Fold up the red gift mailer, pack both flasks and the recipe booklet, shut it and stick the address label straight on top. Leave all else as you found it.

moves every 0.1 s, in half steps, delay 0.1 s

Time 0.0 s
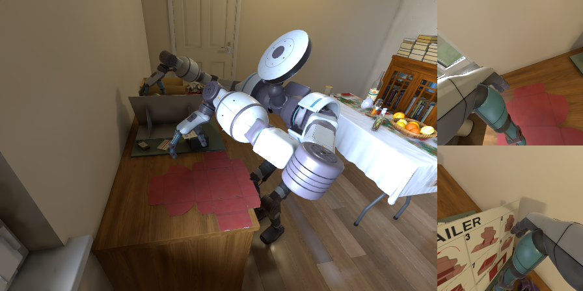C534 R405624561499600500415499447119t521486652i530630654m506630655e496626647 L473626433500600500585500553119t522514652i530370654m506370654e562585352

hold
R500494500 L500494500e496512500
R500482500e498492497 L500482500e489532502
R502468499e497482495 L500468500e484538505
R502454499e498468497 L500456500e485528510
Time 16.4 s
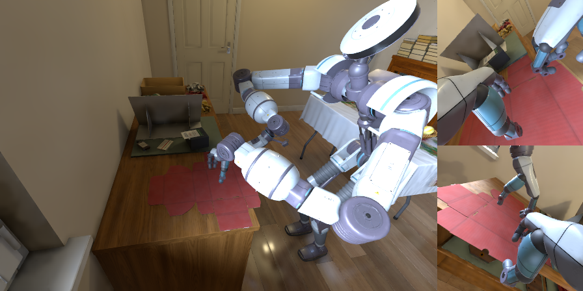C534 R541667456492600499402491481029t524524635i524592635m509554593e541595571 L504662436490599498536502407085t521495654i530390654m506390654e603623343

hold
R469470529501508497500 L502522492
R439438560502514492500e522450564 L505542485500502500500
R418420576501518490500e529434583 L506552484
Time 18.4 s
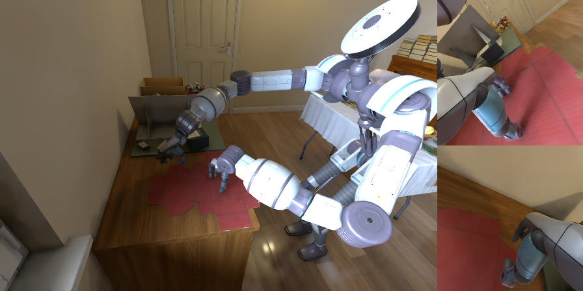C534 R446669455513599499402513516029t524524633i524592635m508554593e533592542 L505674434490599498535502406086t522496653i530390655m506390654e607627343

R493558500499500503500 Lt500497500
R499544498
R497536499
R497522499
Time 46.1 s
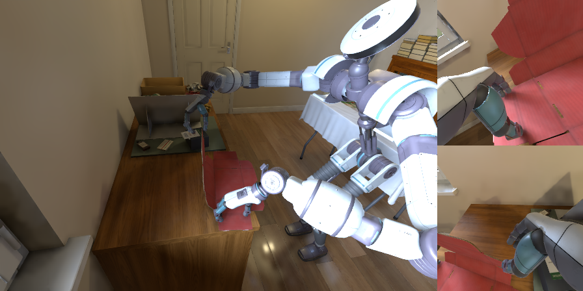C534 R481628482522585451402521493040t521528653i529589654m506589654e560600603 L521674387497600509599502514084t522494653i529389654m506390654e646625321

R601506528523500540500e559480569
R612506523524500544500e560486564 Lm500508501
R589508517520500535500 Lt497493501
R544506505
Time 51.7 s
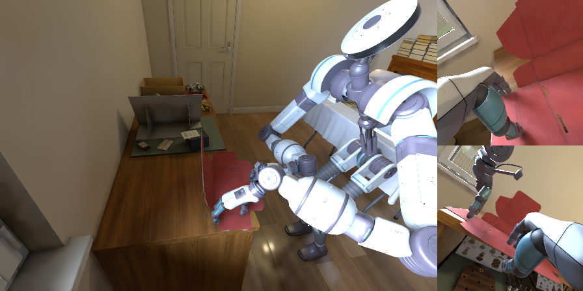C534 R550677432437578497423437495040t521528653i529589654m506589654e591677547 L518674387495600509596502526086t522495653i529389654m505387655e642628324

R462474493502498480500 Lt501499500
R466466495501500471500 Lm501492501
R463462495502500466500t501502500e475490468 Lt500499500m501492502
R459464495501500464500e470486464
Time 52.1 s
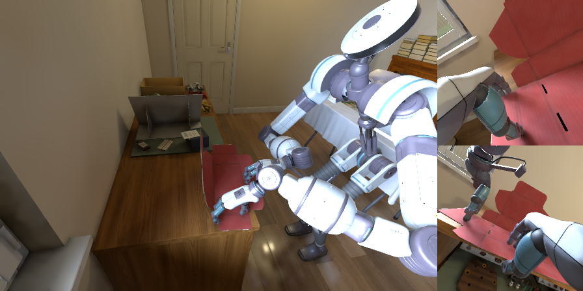C534 R545671431452588498412452494043t521526653i529589654m506589654e588676542 L518674386495600509596502526086t523495653i529389654m505387654e642628324

R452466495502500466500e467484464 Lm501493502
R447472496502500466500e471484462 Lt497500500
R447474496t502509499i500497500m500499500e473484472 Lm502495501
R449476495500500500500t504516498i500494499m500497499e476482492 Lt494502500m502497501
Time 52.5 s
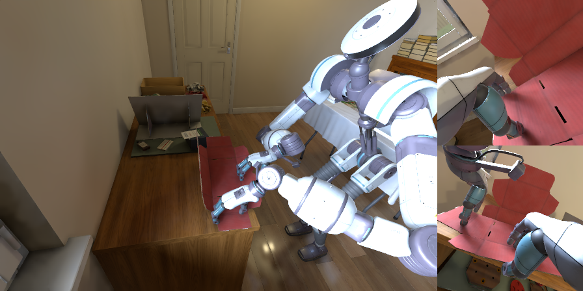C534 R537664431472596499404472493046t518522653i529588654m506589654e582673536 L518674386495599509596503527085t526493653i529389654m505384655e642628324

R451486493499502517500t504521497i500491498m500495499e481484507 Lm502499501
R448496493498502523500e484486515 Lt493503500m502502501
R449508495500502522500t504511499i500497500 Lt495504500m500506500
R449514495500500522500t502493502i500508502m499503501 Lt494505500m500507500
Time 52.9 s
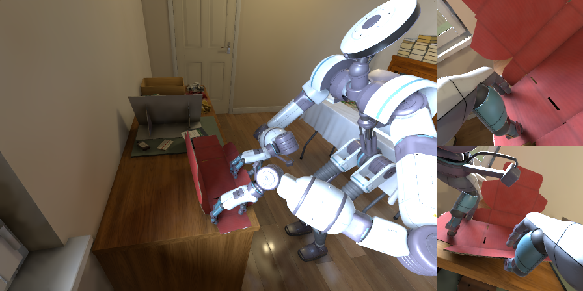C534 R528662430460592498409460494026t520536652i529580653m506584653e579670538 L517674387497599510596500527086t523492653i529389654m506382655e641628324

R462514496499500517500t502490502 Lm500509500
Rt502491501 Lm500510500
Rt502496500 Lt493505500m500511500
Lm501512500
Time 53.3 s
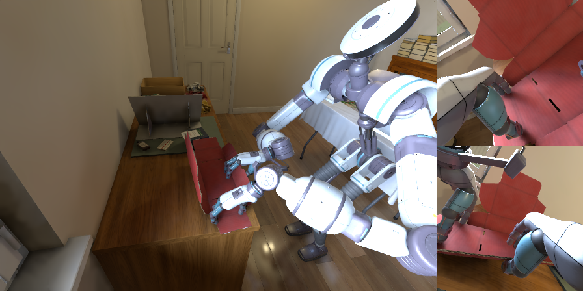C534 R523663430453588497412453494044t521524653i529588655m505588654e579670540 L517674387497599510596500527087t523493654i529389654m506383655e641628324

Lt493505499m501513499
Rt501502500 Lm501514499
R506510501499494503500t501503500 Lt493506498m501514499
R519520507498482508500t501504500 Lm501515499
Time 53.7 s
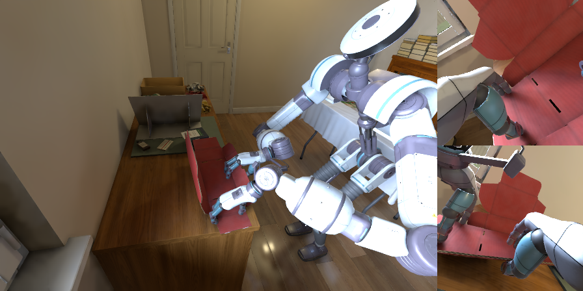C534 R523663430452588496412452492044t521523653i529588655m505588654e579670542 L516674387497599510596500527087t523495653i529389654m506384654e641628324

R529528512499474513500t501505500e515496579 Lt492505499m500516499
R534528512499472513500t501505500e515490583 Lm500516499
R537522514498478511500e517494572 Lm500516500
R544518517496484509500t500503500e525500558 Lt495500500
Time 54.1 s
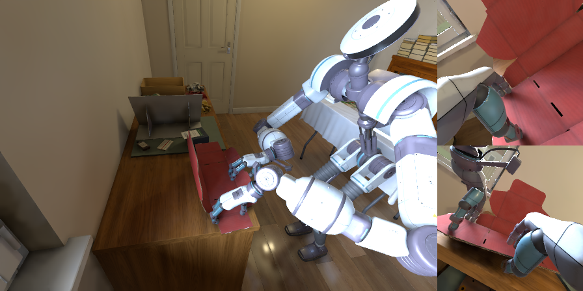C534 R530668432446583487420445478039t522528653i529588655m505588654e582669557 L517674387497599510596500527090t519500653i529389654m506388654e641628324

R550514518498492508500e528506544 L509508499t496498500m501514500
R548510519498496508500e530508533 L509482499t496496500
R538508530499500506500e528502539 L503458505500508500500t499495500
R523506552498500504500t499500500e524492556 L496442517498518501500t502496500m500498500
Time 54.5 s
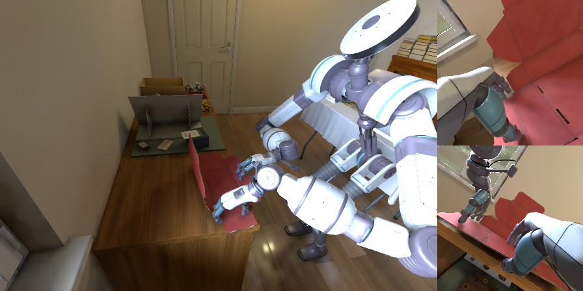C534 R539670437442580483424440476038t522529653i529588655m505588654e588670565 L518671386497599510597500525081t516497653i529389654m507402654e642627323

R502504570t499499500e516476577 L493454530496532500500t505498500m499490500
R486506582501500497500t499498500e511464588 L492478543493544500500m499489500
R474502585501500494500e508454590 L487490551493556500500m499492500
R471502585e510450591 L486496556493564500500t502500500
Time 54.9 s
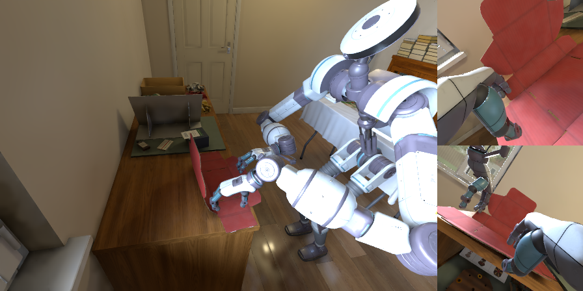C534 R537670452443580483423440476040t521528653i529588655m505588654e590663582 L516664395499600506600501496084t520495653i529389654m506391654e637623323

R482500561501500497500e509462566 L483496558491568501500
R492500529 L481498560492568503500
L477504560493568504500
R499502498 L471510554494568506500
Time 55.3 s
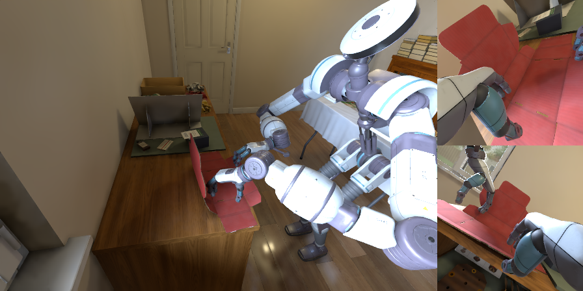C534 R535670460444581483423441476040t521528653i529588655m505588654e591658591 L512664406499600499587501450085t522495653i529389654m505390654e627622327

L463516554494568509500
L461518554494568509500
L466524548495558508500
L474532533497542507500e459508533
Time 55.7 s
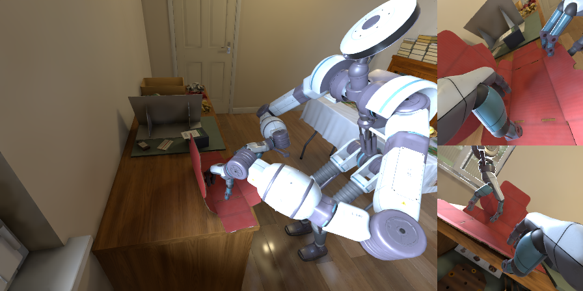C534 R534670460444581483423441476040t521528653i529588655m505588654e591658591 L504668417492600497555502416085t522495653i529389654m505390654e615623334

L487538518498524504500
L496536505
L500538500
L499538498
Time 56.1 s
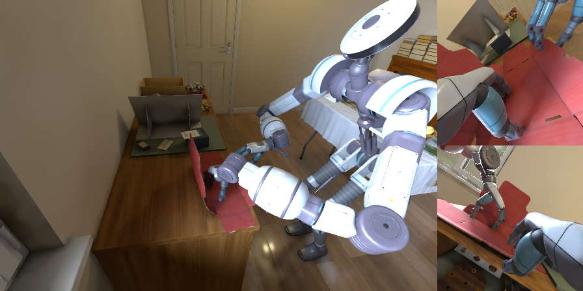C534 R535670460444581483423441476040t521528653i529588655m505588654e591658591 L503674419490599497545502411085t522495653i529389654m506390654e613625337

L499536498m500499501
L501536497t500499501
Lm500498501
L500536496t501498501i502499500
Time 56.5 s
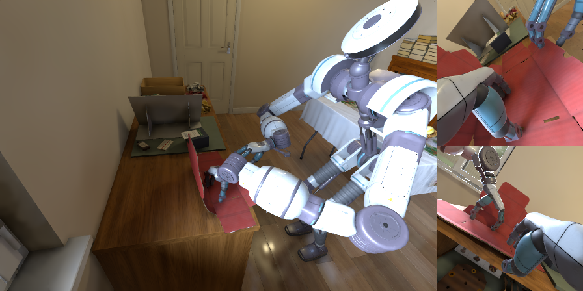C534 R535670460444581483423441476040t521528653i529588655m505588654e592658591 L503674419489599496546501411085t521496653i529390654m506390654e613626338

hold
R484504494503500493500 Lt501497501m500497501
R470506486506498484500 Li502499501
R458498479507498477500
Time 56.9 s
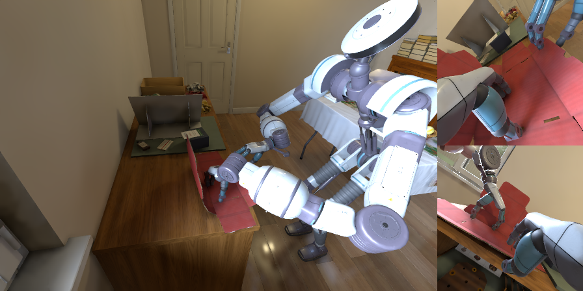C534 R533671459448584484420445475040t521527653i529588655m505588654e589658589 L503674419489599496546501411085t521496653i529390654m506390655e612626338

R455486479508500471500
R455476481508500469500e435476458
R453472485510500467500e434470459 Lm499497500
R454472487508500476500t500503500e444472464 Lt502497500
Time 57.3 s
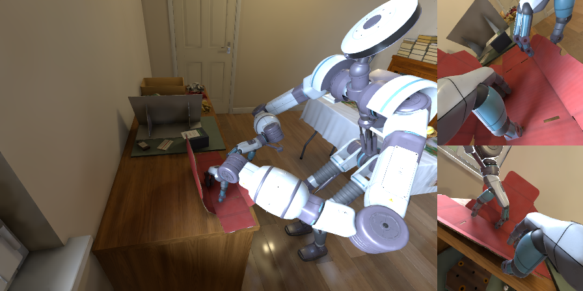C534 R526667456466593490411464472043t521525654i529588655m505588654e578654581 L503674419489599496546501411085t521495654i529390655m506390655e612626338

R455474486505500485500 Li502499500
R454480487500500500500t501505499 Lm499497500
R454484487496500512500t501507499
R454492487493500519500t501508499 Lm499497500
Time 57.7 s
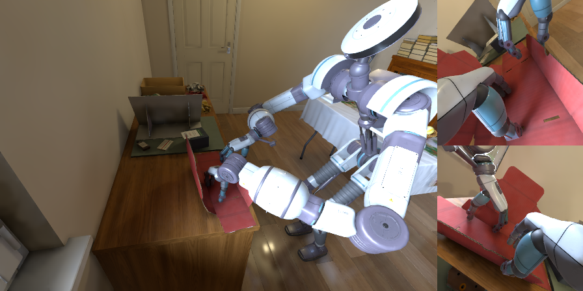C534 R518662454468594491410467471044t521523654i529588655m505588654e572651577 L503674419489599496546501411085t521495653i529389655m506389655e613626338

R453502485494500520500t501509499
R454512487496500519500t502510499e506504501
R454522487495500515500e504504500
R466520491496500509500t502510498e504504500
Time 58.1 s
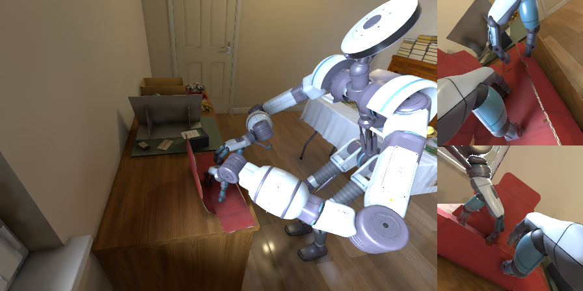C534 R510663451457590488415456473042t521526654i529588655m505588654e573652577 L503674419489599496546501411086t521495653i529389655m506389654e613626338

R480514494e504506500 Li503500500
Re503504501
Rt501507499
Rt501505500i500499500
R504500502501502497500t500504500i500495500m500496500 Lm499498500
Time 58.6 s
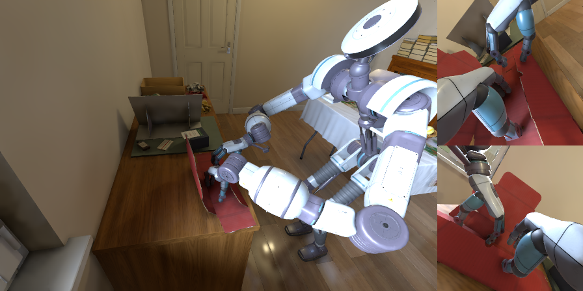C534 R508663450456589487415454473039t522529653i529588655m505588654e573652576 L503674419489599496546501411086t521495653i530389654m506389654e612626338

R521492508502502492500t500504500m500495500
R534492509505502485500t500504500i500495500e494492502
R541500509506500480500t500504500m501500500e492492498 Lt503497500
R541514505508500476500t500504499i500498499e489496490 Lt503496501i501501501
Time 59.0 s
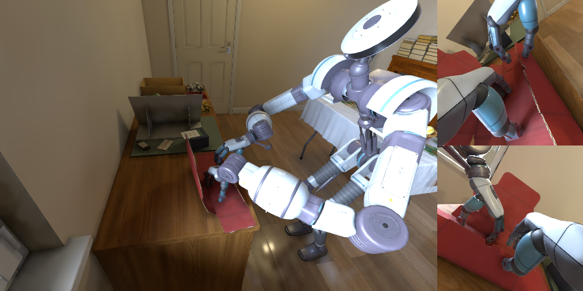C534 R514662452463592489412461473030t522533653i529583655m505583654e572651576 L503674419489599496546501411086t521495653i530389654m506389654e612626338

R538526500511500472500t500505499i500497499m500499499
R528532496509500470500i500497499
R521536496508500471500t500504500m500497500
R510542496506502480500t500503500i500498500m500498500
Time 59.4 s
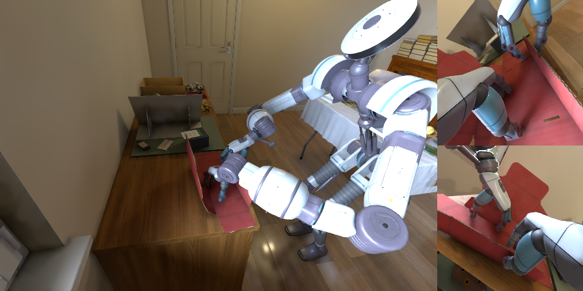C534 R522666452481598494407480471023t522538652i529580654m506583653e571652573 L503674419489599496546502411086t521495653i530389655m506388654e612626338

R500544496t500504499i500497500m500498500
R493534497t500497501i500502501m500500501
Rt500500501i500499501m500497501 Li501501500m499499501
R494504499i500497501m500496501
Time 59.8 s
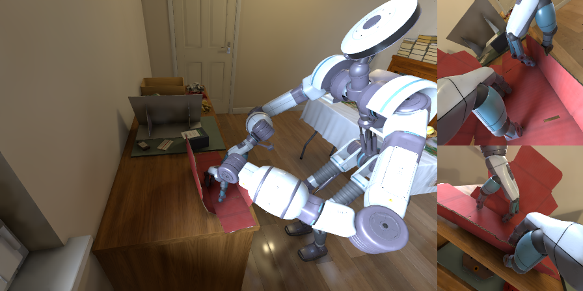C534 R523673452487599497405486471020t522539652i529579654m506581654e572654572 L503674419489599496546502411086t521495653i530389655m505388654e612626338

Rt500503501m500495500
Rt500503501i500494500m500494500
Rt500504500i501494500m500494500 Lt503495500m500499500
Rt500505500i501494500m500494500 Li500501500
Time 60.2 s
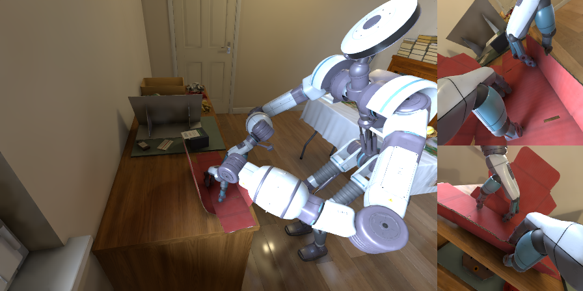C534 R523673452487599497405486471012t522541654i529573655m506575655e572654572 L503674419489599496546501411086t521495653i530389655m505389655e612626338

Rt500506500i500494500m500494500
Rm500494500
Rt499505499i500499499m500494499
Rt500510497i500492497m500496498 Lm500500501
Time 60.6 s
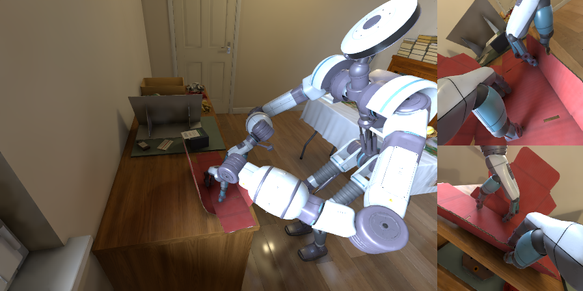C534 R523673452486599496405486471002t522546654i530569656m506569656e572654572 L503674419489599496545502411086t521495653i530389654m505389654e612626338

Rt502520492i499485494m501493496
Rt504529487i499479491m501490494 Lt503494501
Rm501489494
Ri499479491
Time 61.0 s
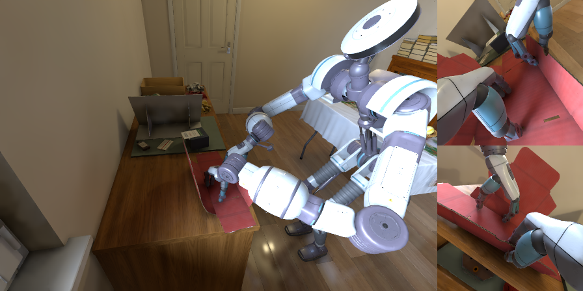C534 R523673452486599496405486471000t522549652i531567655m506568655e572654572 L503674419489599496545502411086t521496653i530389654m505389655e612626338

Lm501500500
hold
hold
R497506495502498489500 Lt503493501
R492508495507498477500e477486482 L501536497502500499500
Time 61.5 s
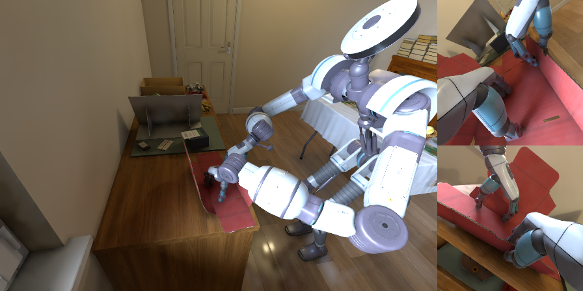C534 R523673452486599497405486472000t523549653i534567655m506568654e572654571 L503674419489599496545501411086t521496653i530389654m506389655e612626338

R490510495510498467500e469482470 L503516498m499500500
R490512495511500465500e470486464 L506490498
R494522494509500473500e484496475 L513464494504494500500
R501534497505500485500 L517444486509484499500t501499500
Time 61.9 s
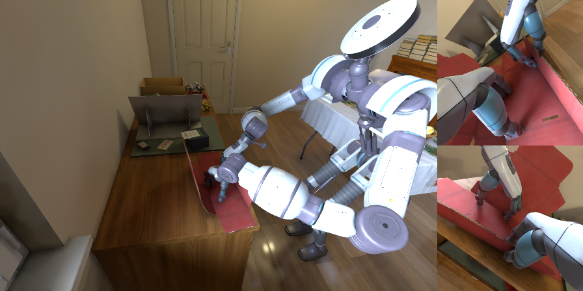C534 R521673452506600502404507471000t523548653i534566655m506567654e566651566 L503673419490599496545501411080t523490654i530390655m506389655e613625336

R506536498 L524448468514470496500t498504500i500499500
L529468448520456494500t498505499
R507534500502498496500 L531480433525444491500e586488445
L535484428528438492500
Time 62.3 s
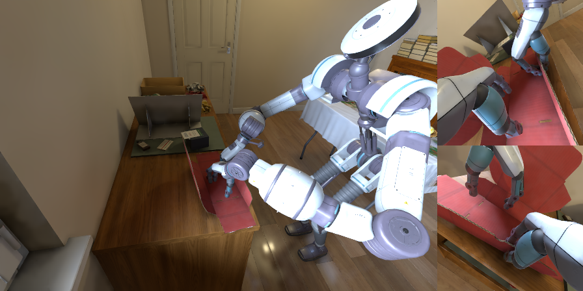C534 R521673452508600503404509472000t523547653i534564654m506565653e566651565 L509663412493600505566508425083t522493654i530389655m505389655e626622328

L532482427530438491500t499501500
L527486431533438488500
L516492433536440486500
L506500435538444485500
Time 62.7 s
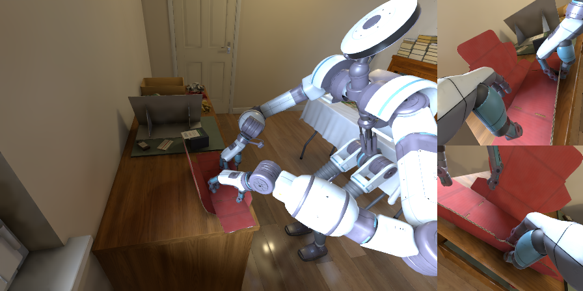C534 R521673452508600502405509471000t523547653i534564654m506565653e566651566 L516659399494597524592515464085t521495653i530389655m505389655e644620319

L495506437540446484500
L490510440541448483500
L485512443541450483500e535500492
L483512447541452483500
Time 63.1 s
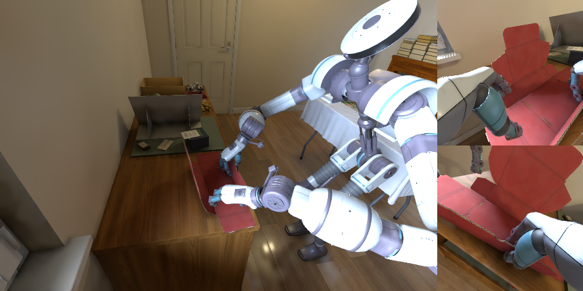C534 R521673452508600502405509472000t523547653i534564654m506565653e566651566 L516659387491587548600508504085t521495653i530389655m505389655e653620317

L476518451542454485500
L471526459542458488500
L461532473538470492500
L456534490529484498500
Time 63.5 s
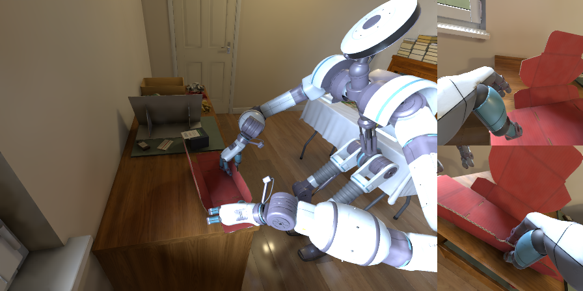C534 R521673452508600502405509472000t523547653i534564654m506565653e566651566 L511662379481571568594492535085t521495653i530389655m505389655e656624318

L452536502522494505500
L452538507519498507500
L465528505512498504500
L482514502506498501500
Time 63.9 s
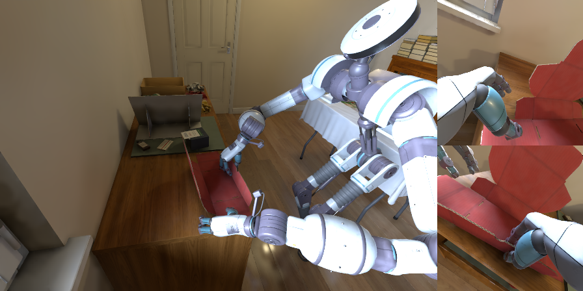C534 R521673452508600502405509472000t523547653i534564654m506565653e566651566 L501668379476558578592489537085t521495653i530389655m505389655e651632324

hold
hold
hold
hold
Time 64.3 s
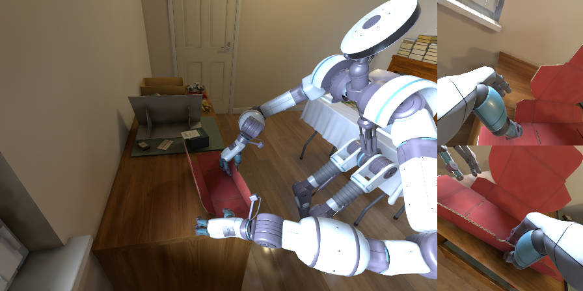C534 R521673452508600503405509472000t523547653i534564654m506565652e566651566 L500669380475557578592489537085t521495653i530389655m505389655e651632324

L497504499
L494506499
hold
hold
hold
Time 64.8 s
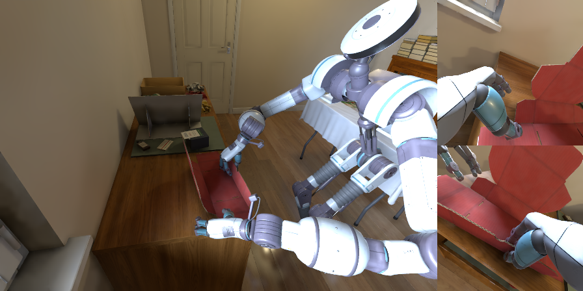C534 R521673452508600502405509472000t523547653i534564654m506565652e566651566 L500669379475557578592489537087t521495653i530388655m505388655e650633324

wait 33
Lt500502500i500498500m500498500
hold
Lt500497500i500503500m500504500
Lt500492500i500508500m500508500
Lt500489500i500511500m500511500
Lt500489500i500511500m500511500
Lt500490500i500511500m500511500
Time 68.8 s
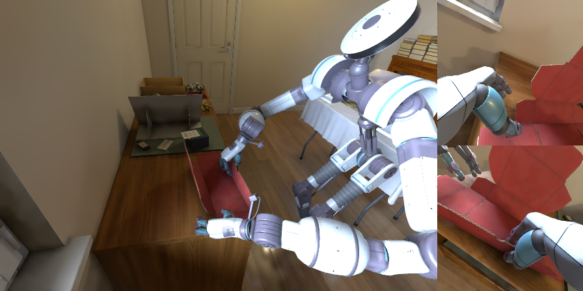C534 R521673452508600502405509472000t523547653i534564654m506565652e566651566 L500669379475557578592489537070t521487653i530397655m505397655e650633324

Lt500491500i500511500m500507500
Lt500492500i500505500m500506500
Lt500498500i500504500m500504500
Lt500497500
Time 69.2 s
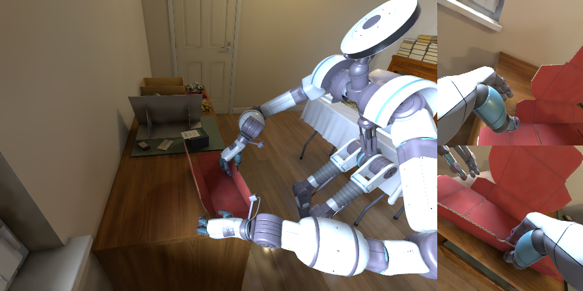C534 R521673452508600502405509472000t523547653i534564654m506565652e566651566 L500669379475557578592489537049t521477653i530408655m506407655e650633324

Lt500498499i500504499m500502499
L491506513506500501500t500499500i500501500
L483510537517502504500t500499500
L477514557520502506500e481534526
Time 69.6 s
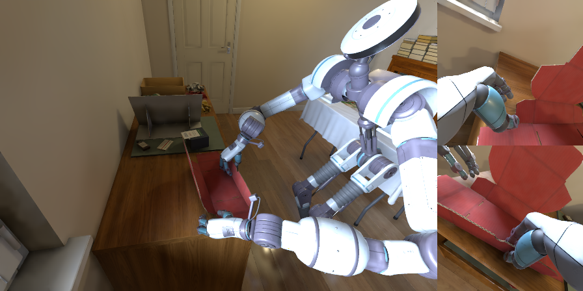C534 R521673452508600503405509472000t523547653i534564654m506565652e566651566 L499669381475555580592488537045t521475653i530410654m506410654e649635326

L476512563515500505500i500499500
L479506563
L481504567503498501500
L485500562
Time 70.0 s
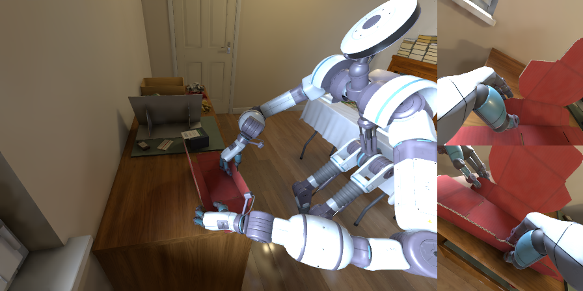C534 R521673452508600503405509472000t523547653i534564654m506565652e566651565 L495670394474547584593488535045t521475653i530409655m506410654e644640330

L494494554
L509486540
L523482525
L534482516
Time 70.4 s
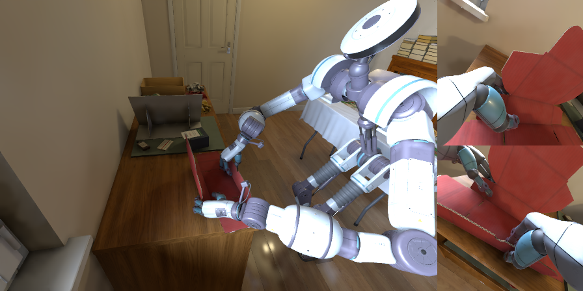C534 R521673452508600503405509471000t523547653i534564654m506565652e566651565 L495668405473547584593488536045t521475653i530409655m506410654e644642332

L538484511
L539488513
L539492513i500502500e530488483
L533500510
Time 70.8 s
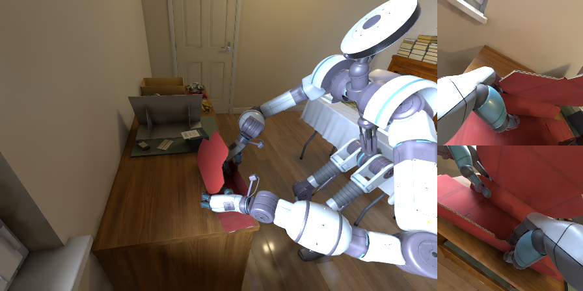C534 R521673452508600502405509471000t523547653i534564654m506565652e566651566 L503664407473547584592488536046t521475653i530408655m506408654e650640329

L516500506m500502500
L505504504
Lm501504500
Lm501505500
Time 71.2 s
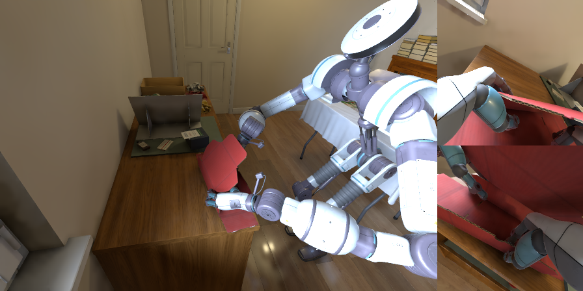C534 R521673452509600503405509471000t522547653i534563654m506565652e566651566 L506664408473547584592488536047t521475653i530409655m505406655e652640328

Lm501506500
L505504504
L518506510m500507499
L522506512502498499500t500501500i499501499
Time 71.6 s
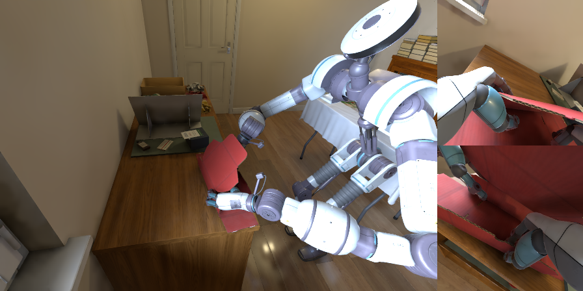C534 R521674452509600503405509471000t522546653i533563653m506565652e566651566 L508664408473547584592489536047t521475653i530409655m506406656e654640328

L514504510m499508498
L489504502m500509498
L462506493i500499501m500509498
L445514488m500508498
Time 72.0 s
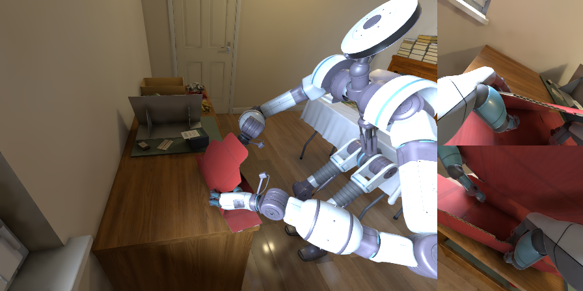C534 R522674452509600503405509471000t522546653i533562653m506565652e566651566 L507664408472546584592489537044t521475653i529410654m506411654e653641328

L440520484
L456522471499500498500t500499500m500500499
L480518454m500495501
L502512437496498498500m500494502
